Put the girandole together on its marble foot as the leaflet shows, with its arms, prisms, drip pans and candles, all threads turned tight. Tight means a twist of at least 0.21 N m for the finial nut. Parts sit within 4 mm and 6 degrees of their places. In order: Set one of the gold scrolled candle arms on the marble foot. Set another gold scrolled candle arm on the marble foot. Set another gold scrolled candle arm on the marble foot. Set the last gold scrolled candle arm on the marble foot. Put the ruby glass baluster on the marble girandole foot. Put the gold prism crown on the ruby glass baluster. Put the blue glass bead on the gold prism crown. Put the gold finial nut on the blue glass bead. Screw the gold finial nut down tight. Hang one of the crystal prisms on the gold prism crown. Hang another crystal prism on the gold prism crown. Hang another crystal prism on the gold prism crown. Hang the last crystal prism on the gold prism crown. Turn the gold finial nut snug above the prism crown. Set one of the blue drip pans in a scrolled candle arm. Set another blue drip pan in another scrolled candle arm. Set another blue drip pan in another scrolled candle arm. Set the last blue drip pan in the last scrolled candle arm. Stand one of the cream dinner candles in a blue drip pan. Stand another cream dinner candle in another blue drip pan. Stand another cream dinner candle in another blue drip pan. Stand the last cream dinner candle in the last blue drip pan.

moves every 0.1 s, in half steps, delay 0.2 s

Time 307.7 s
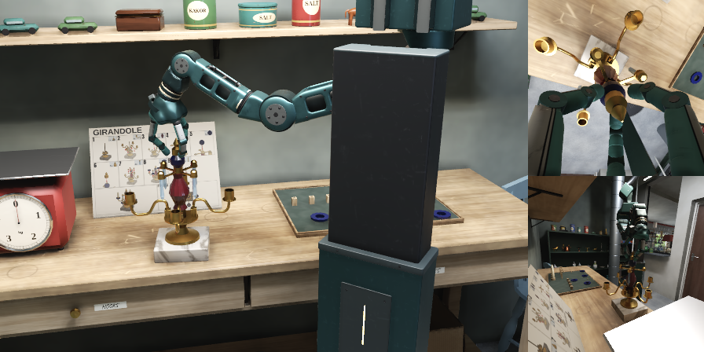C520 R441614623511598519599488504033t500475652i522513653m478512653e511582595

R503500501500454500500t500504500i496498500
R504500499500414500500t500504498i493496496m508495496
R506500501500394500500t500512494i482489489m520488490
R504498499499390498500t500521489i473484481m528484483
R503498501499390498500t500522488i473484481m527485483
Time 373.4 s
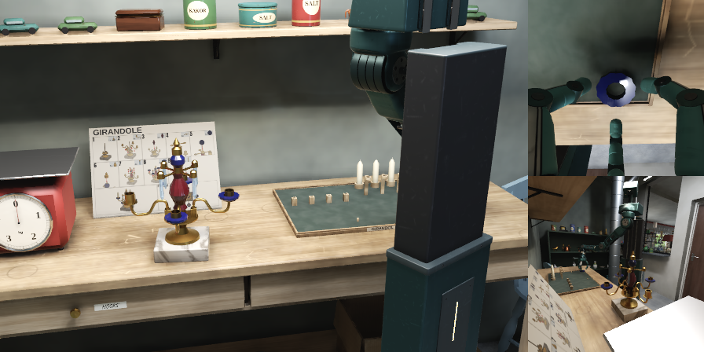C520 R640678669500600500594500465070t500456653i538522653m462522652e610610616

hold
R500504500
R500500500
Rt500502500i498499500m502499500
Rt500505500i496497500m504498500
Rt500505500m504498500
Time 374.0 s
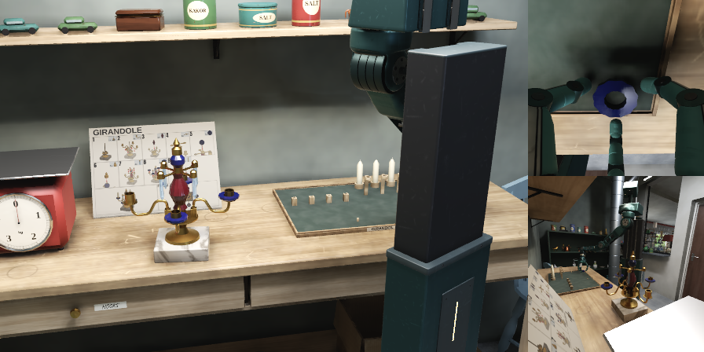C520 R640683669500600500594500465070t500456653i538522653m462522652e611608618

Rt500505500i495497500m504498500
Rt500505500i495497500m504498500
Rt500505500i495497500m504498500
Rt500505500i495497500m499500500
Rt500505500i495497500
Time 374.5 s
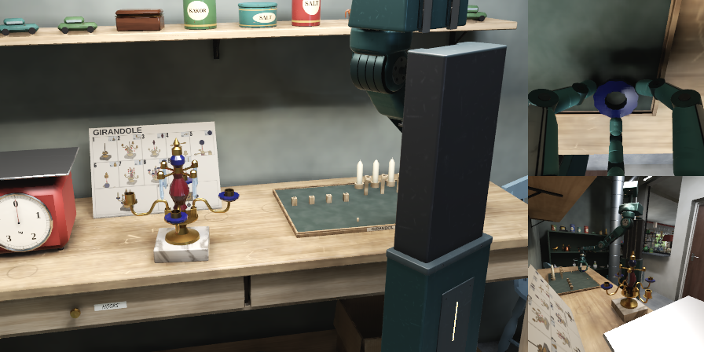C520 R640683669500600500594500465057t500464653i531518653m467519652e611608618

Rt500503499i497498499m504498499
Rt500506498i492495497m511494497
Rt500506498i492495497m513493497
Rt500508498i490495497m514492497
Rt500509497i489494496m514492496
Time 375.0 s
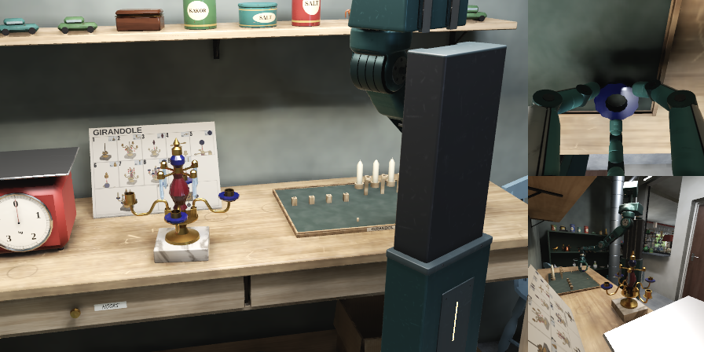C520 R640683669500600500594500465050t500468652i527516652m468519652e611608618

Rt500509497i488494496m515491496
Rt500510497i487493495m516491495
R498498501i485493494m517490494
R498482501t500511496i484492494m519489493
R499460506502498499500t500512496i484492494
R488442532509484492500i484492494
